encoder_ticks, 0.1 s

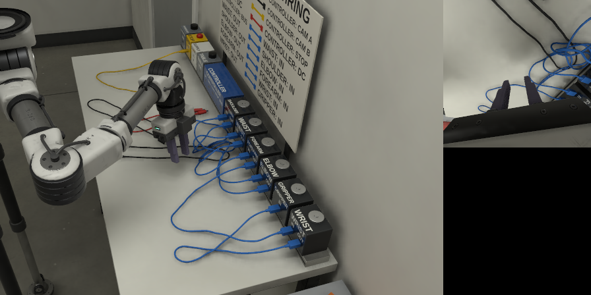R joints 83 82 -89 133 73 -99 103, 604 -140 886, 12 -17 -98, 82 57 0, 30. Torso joints 637. Base. Camera 365 -1058 1696, 28 72 -64, 95 -31 6
2994,2985,1035,3559,2881,923,3220,30,637,0,0,2048

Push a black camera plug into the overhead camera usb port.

2993,2986,1035,3560,2881,922,3221,31,637,-2,16,2048
